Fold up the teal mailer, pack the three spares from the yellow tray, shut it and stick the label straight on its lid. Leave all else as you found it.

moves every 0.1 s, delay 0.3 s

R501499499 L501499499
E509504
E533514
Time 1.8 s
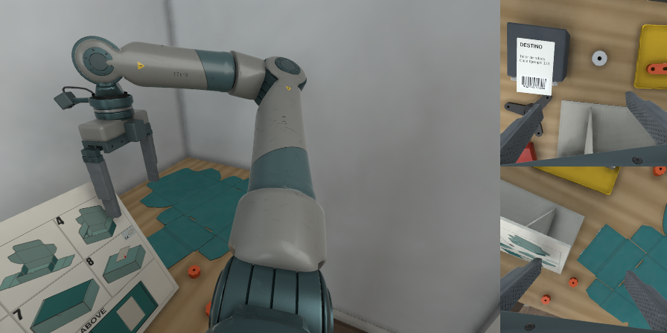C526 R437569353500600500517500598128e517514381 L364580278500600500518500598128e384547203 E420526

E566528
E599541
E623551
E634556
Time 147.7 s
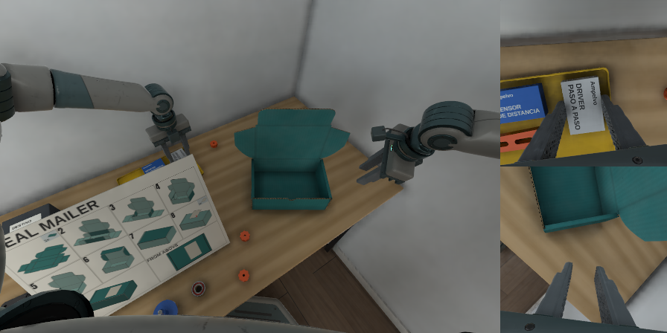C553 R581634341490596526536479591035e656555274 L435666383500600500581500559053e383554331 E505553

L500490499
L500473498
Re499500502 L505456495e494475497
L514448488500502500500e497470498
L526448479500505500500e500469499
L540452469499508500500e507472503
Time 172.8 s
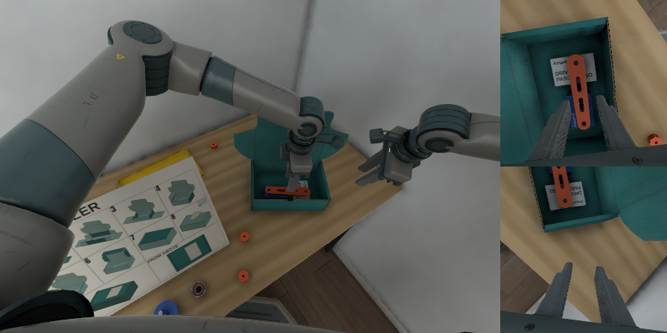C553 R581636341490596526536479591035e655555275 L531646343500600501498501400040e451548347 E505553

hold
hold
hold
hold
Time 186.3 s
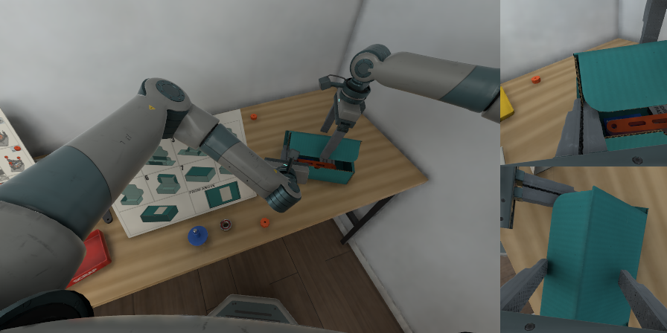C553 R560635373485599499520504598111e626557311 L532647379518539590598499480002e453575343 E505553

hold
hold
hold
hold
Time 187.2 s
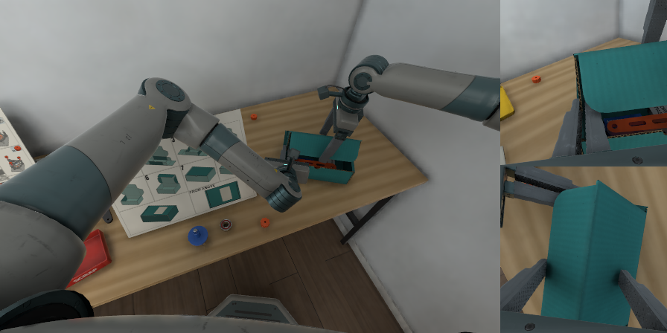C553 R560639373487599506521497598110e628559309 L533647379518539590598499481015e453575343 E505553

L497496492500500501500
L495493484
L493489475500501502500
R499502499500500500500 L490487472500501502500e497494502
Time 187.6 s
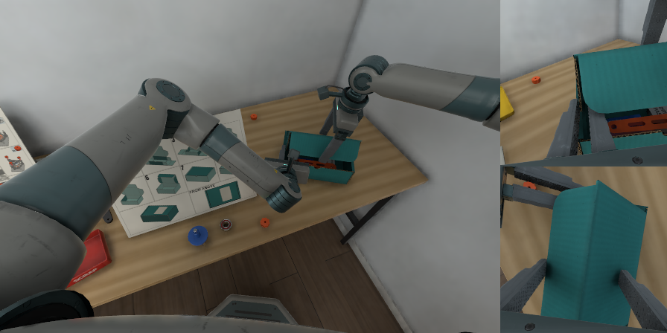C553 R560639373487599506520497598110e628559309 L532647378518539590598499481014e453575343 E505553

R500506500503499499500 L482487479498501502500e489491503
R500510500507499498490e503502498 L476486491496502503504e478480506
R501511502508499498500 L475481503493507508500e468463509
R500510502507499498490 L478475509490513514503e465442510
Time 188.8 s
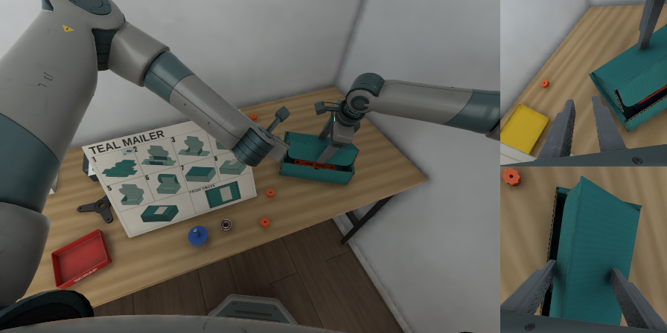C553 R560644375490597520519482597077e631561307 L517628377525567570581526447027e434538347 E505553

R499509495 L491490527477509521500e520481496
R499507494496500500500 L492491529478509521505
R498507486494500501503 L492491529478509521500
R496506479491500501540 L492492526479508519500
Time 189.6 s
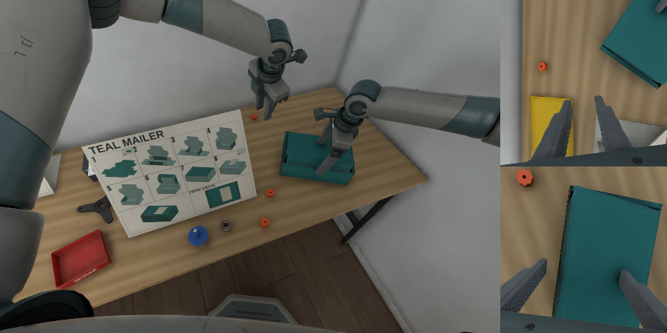C553 R559649368488599512519491598118e630563307 L511621396494597524550524417035e445521343 E505553

R499509496 L499499498
R499506497
hold
hold
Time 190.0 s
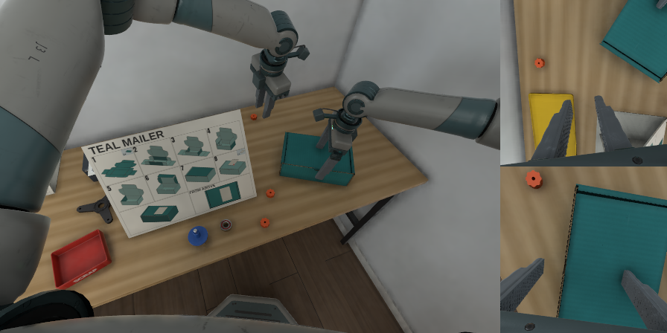C553 R559652367487599505519498598120e629565308 L510621396492597522549524416035e447522344 E505553

hold
hold
L499500500
L499500501
hold
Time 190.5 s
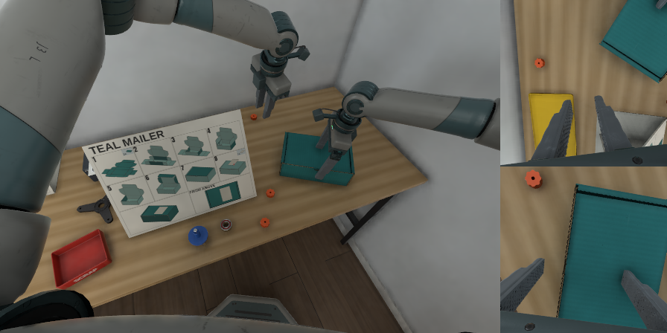C553 R559652368487599506519497598120e629565308 L511621397492597523549524416035e447522344 E505553

hold
hold
R502489497496500501490 L476501514498505500505
R506474499496500501466 L451502527496509500500e466512504
R517468506 L429503535495512500500e451514503
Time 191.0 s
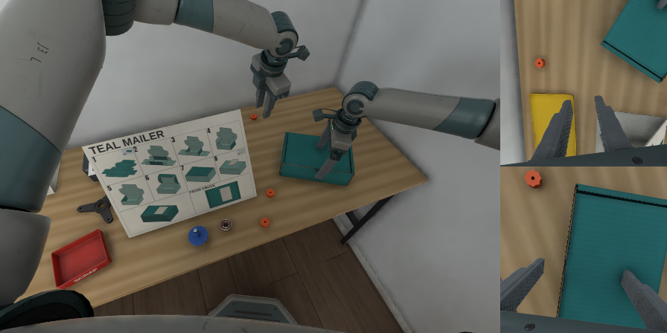C553 R559652368487599506519497598120e629565308 L511621397492597523549524416035e447522344 E505553

R528471512499500500478 L421502531495513500500e448514501
R539482515 L419500515497510500500e442509497
R545489517500500500478 L419498499e435500490
R548493518 L419498483501503501505e430493484
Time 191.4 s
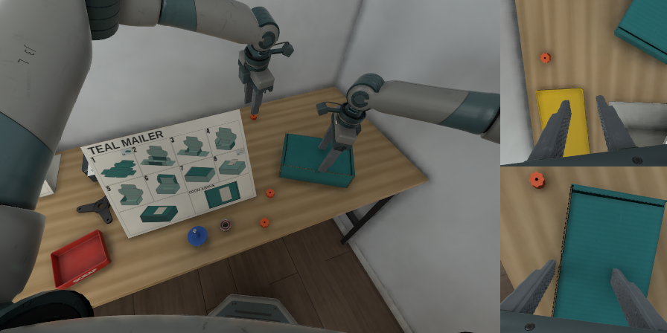C553 R561646367486599503519500598086e630562307 L498622404493598520542521411040e437524344 E505553

R548493519500500500478 L420498473501501501504e423499478
R547493519 L420498468501500500500e421502472
R544493518 L420498467501500500500
R531495512 L420497466502500500500
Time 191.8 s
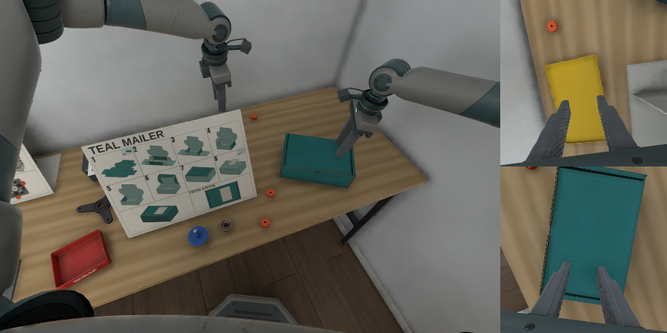C553 R578641374486599502519500598027e635559302 L468622406494598518533519407045e408524339 E505553

L421498465e427514458
L422497465501500500500
L421498466501500500503
L422498467
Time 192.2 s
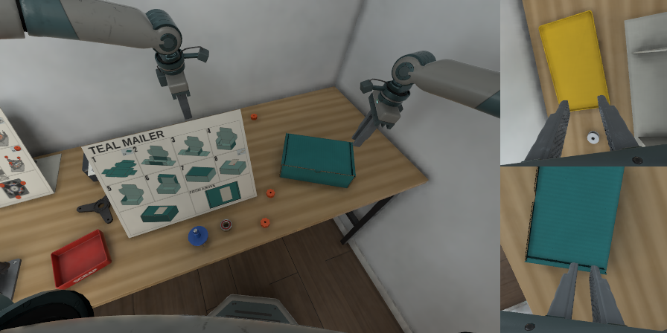C553 R591639380486599502519501598019e637559301 L441621395495598521533521408044e381525326 E505553

L422498466502500501500e443521441
L422498466
L422498466502500501503
L422499464
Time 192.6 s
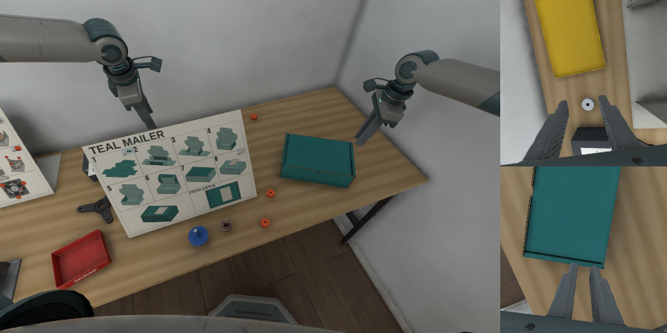C553 R592639380486599502519500598019e637559301 L414621384495597522533523408047e359531307 E505553

L426501463503500501500
L439507463509500502500
L455512465516500505500
L473519466521500507500
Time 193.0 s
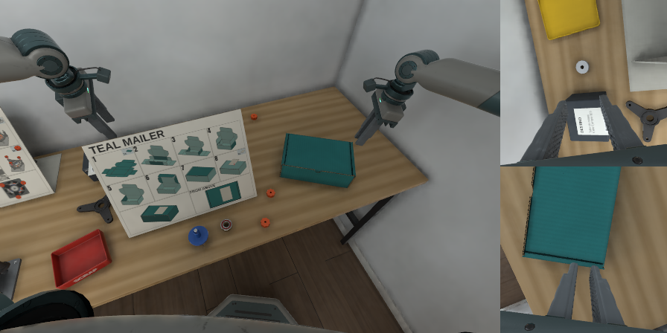C553 R592639380486599503519500598019e637559301 L388620373495597525532525409050e343539284 E505553

L486522468524500508500
L497526472522500507500
L503529477518500506500
R501500500 L508533483513500504500
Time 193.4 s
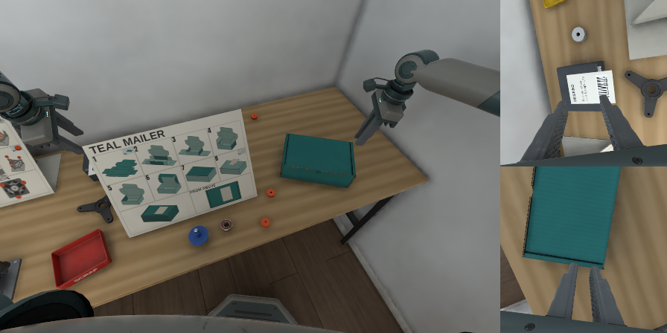C553 R592639380486599503519500598019e637559302 L372625362490590542530543415050e335551260 E505553

L510533489509501503500
L509524494506501502500
hold
hold
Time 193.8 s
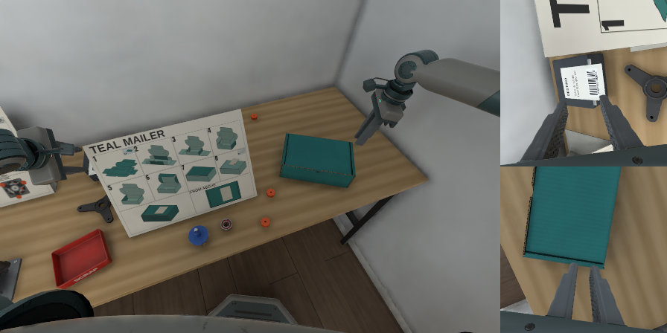C553 R592639381486599503519500598019e637559302 L373636355484579559527561426050e333554253 E505553

L501499498
hold
hold
hold
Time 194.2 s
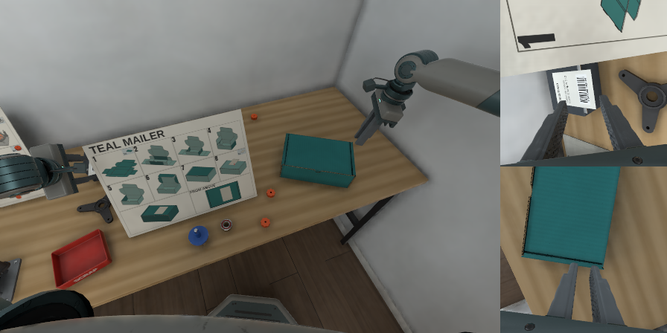C553 R592639380486599503519500598019e637559302 L374640354483576562526564428050e334554254 E505553

hold
R502500499 L502498499
hold
hold
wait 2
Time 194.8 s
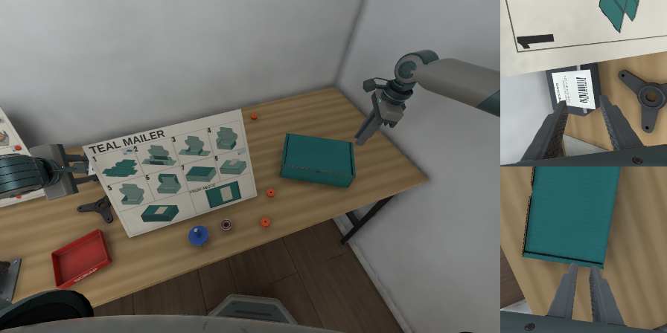C553 R593640381486599503519500598019e637559302 L375640354484577562526564428050e334554254 E505553

L497514511500500500496
L494528521
Re497501502 L493533525e507501539
L494528521e507504530
L496516512e505507517
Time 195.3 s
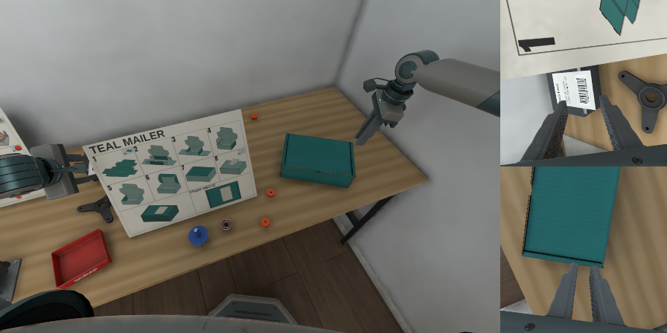C553 R593640381486599503519500598019e637559302 L375641355484577562526564428045e334554255 E505553

Le502503509
L500498498
L501495496500500500495
L502495496
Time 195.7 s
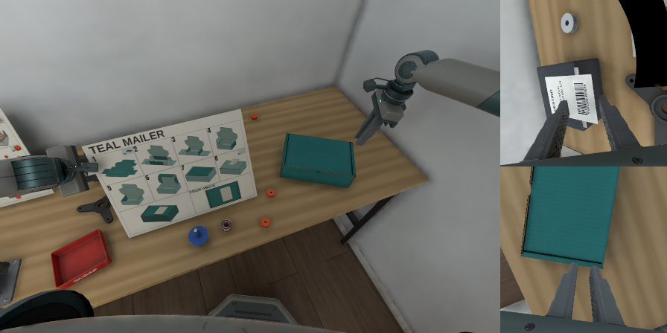C553 R593640380486599502519500598019e637559301 L372651362484577562526564428046e336555265 E505553

L502495496500500500495
L501496497
L500497498500500500495
hold
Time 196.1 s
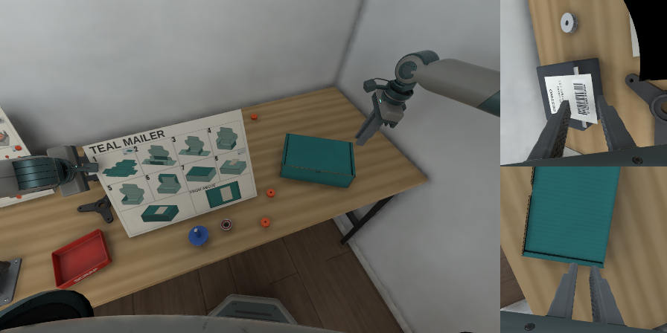C553 R593640380486599503519500598019e637559302 L372651362484577562526564428035e336555265 E505553

L501498499500500500495
hold
L501499500501500500495
hold
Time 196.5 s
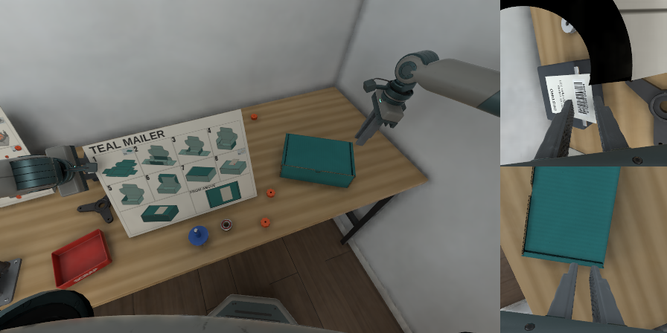C553 R593640380486599503519500598019e637559302 L372650361484577562526564427026e335555264 E505553

L500499501501500500495
hold
L500500501500500500495
hold
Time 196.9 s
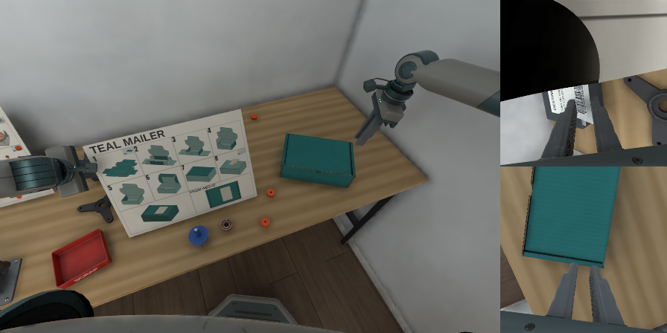C553 R593640381486599503519500598019e637559302 L373650361484577562526564428017e335555264 E505553

L501499498500500501497
hold
L501499498500500500497
hold
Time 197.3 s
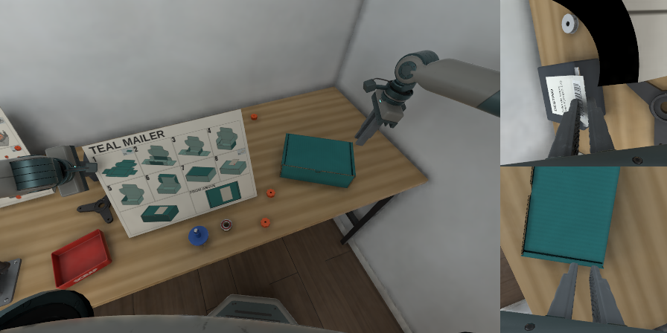C553 R593640380486599503519500598019e637559302 L373650361484577562526564428008e336555264 E505553

hold
hold
hold
hold
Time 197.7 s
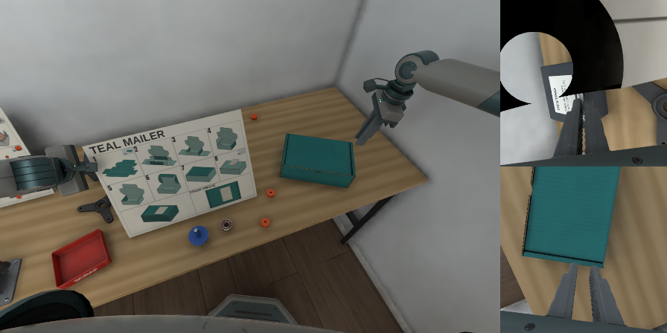C553 R593640381486599503519500598019e637559302 L372649362483575563525566429004e335555264 E505553

L500495498
L500487500
L498479504500500500497
L497473507502500501500
L496465511504500502500
L494459515
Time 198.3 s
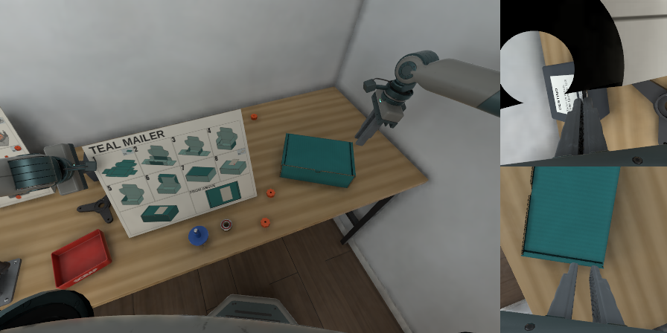C553 R593640380486599502519500598019e637559301 L372647362483576563525565428001e335554262 E505553

L492455517497499499500
L491455515489499496500
L497454516483499493500
L507452519478500492500
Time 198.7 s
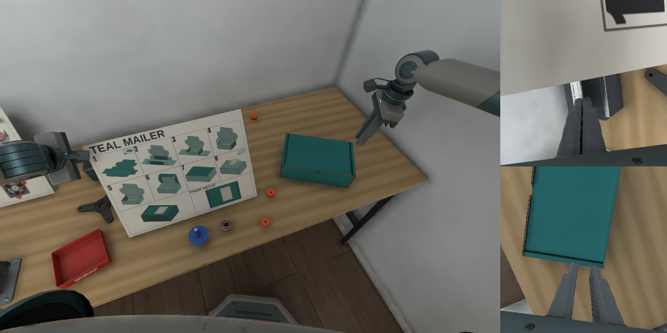C553 R593640381486599503519500598019e637559302 L371638366482574565524568430000e335553261 E505553

L529458524481500493500
L553470529487500496500e522479568
L572484530
L580491530499500502500
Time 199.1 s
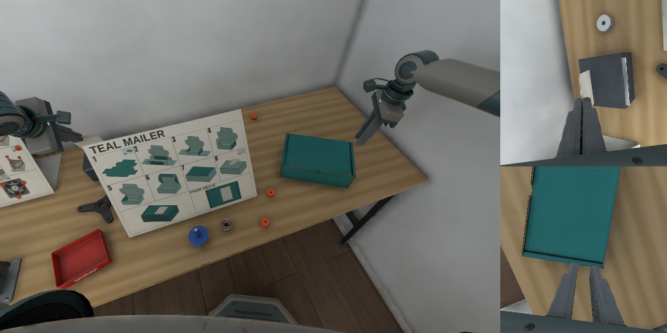C553 R593640381486599503519500598019e637559302 L370621373487586549529551419000e337549269 E505553

L583494528501501503500
L584495526502502503500e544489572
L585496524502502503500e550487570
L585496523502502503500
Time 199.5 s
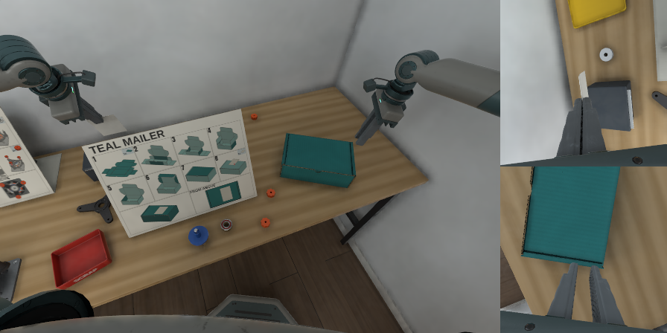C553 R593640380486599502519500598019e637559302 L389615382489590542530544415000e344544287 E505553

L585496523502502503500
L585495523502503503500
L585496523502503502500e569494556
L584496523503503502500
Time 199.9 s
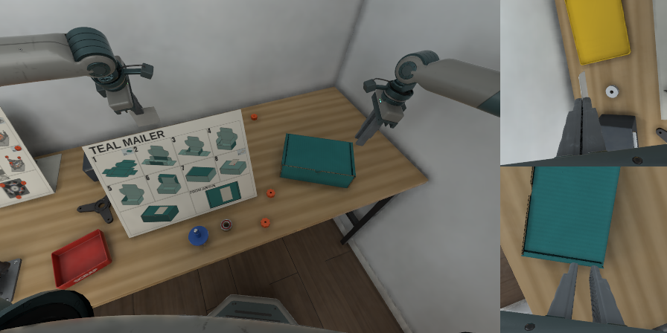C553 R593640380486599503519500598019e637559302 L418614391486589544527546415000e359540310 E505553

L584495523503503503500
L584496522503503503500
L585496522502503503500e583499536
L584496523502503503500
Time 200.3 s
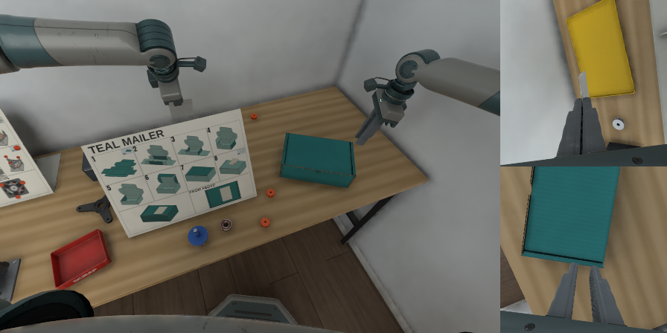C553 R593639380486599503519500598019e637559301 L446612399485587546523549416000e382537329 E505553

L585496519503503503500
L585498512505504502500
L583502497509508500500e568506511
L580506480513512498500e552507506
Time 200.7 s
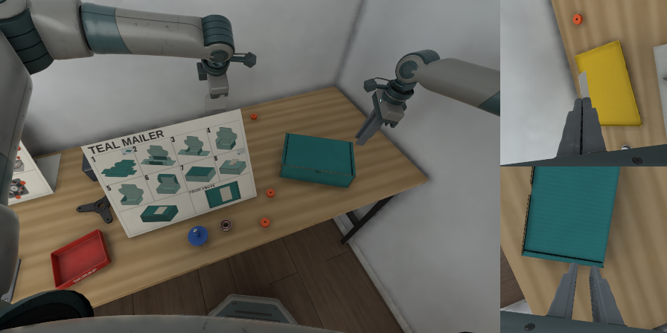C553 R592640380486599503519500598019e637559301 L478612408483585549517552416000e416537344 E505553

L576509464517515497500
L573511455518517496500
L572511452518517496500
L572512451518517496500
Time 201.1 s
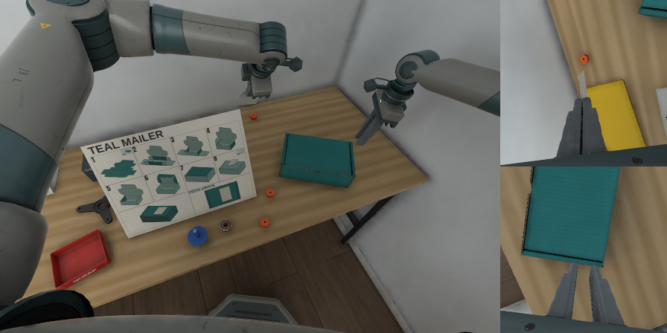C553 R592640380486599503519500598019e636559301 L503612407485581557511558420000e433538346 E505553

L573512450518517496500e553523497
L573512450518517496500e557522494
Re497503503 L567519453517516496500e556527490
L558532458514514497500
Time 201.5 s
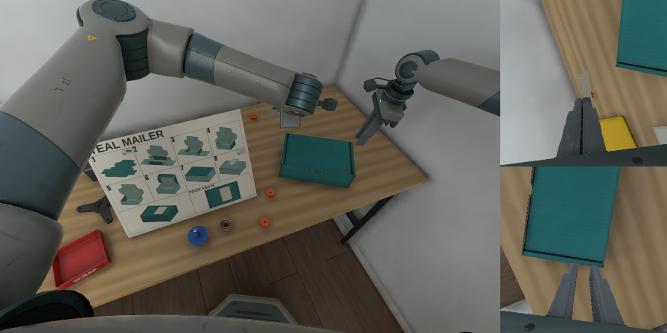C553 R592640380486599503519500598019e636559301 L531617390503565576498576435000e452546346 E505553

L540531471510510498500
L522521483
hold
hold
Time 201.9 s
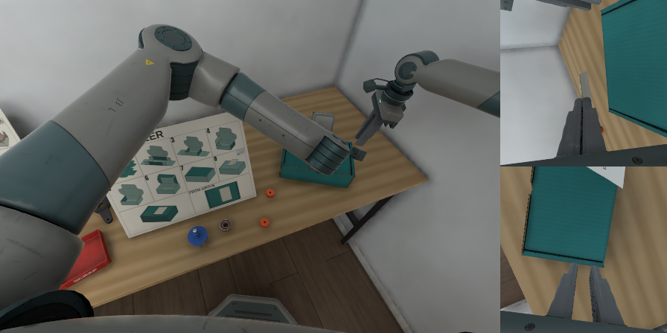C553 R592640380486599503519500598019e636559301 L551623377518551584492586450000e466553344 E505553

hold
hold
hold
hold
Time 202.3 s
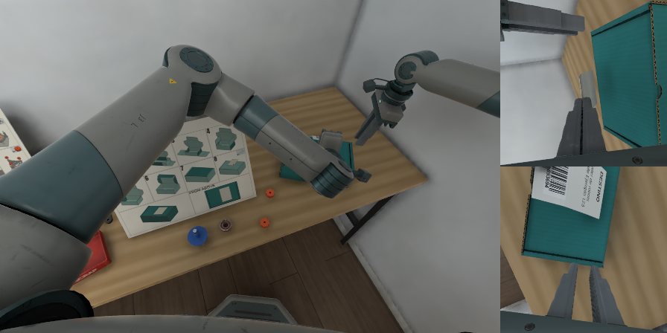C553 R592640380486599503519500598019e636559301 L557629372523547585490588454000e471559342 E505553

L497499499
hold
L497499499
hold
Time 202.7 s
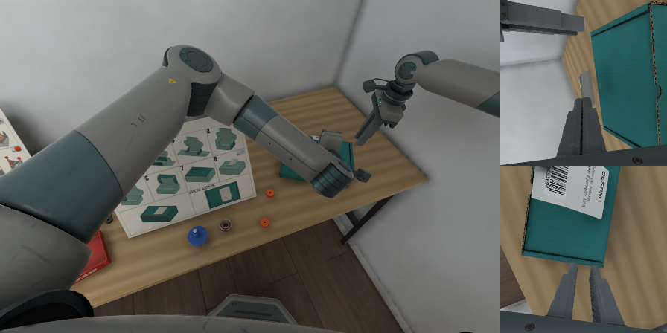C553 R592640380486599503519500598019e636559301 L557629372523547585490588454000e471559342 E505553

hold
L499501499
L499511500
R496499499500501498500 L499522499501500499500
R484500498501501492500 L498526496503500499500
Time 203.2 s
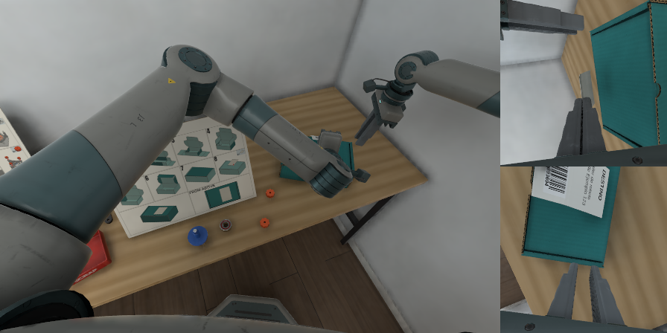C553 R592640380486599503519500598019e636559301 L557629372523547585490588454000e471559342 E505553

R469501498502501485500 L497523491506501498500
R454503501502501486500 L496520488508501498500e506530493
R446504505 L496519488509500498500e503536492
R444508508e462504530 L497519489508500498500e502537491
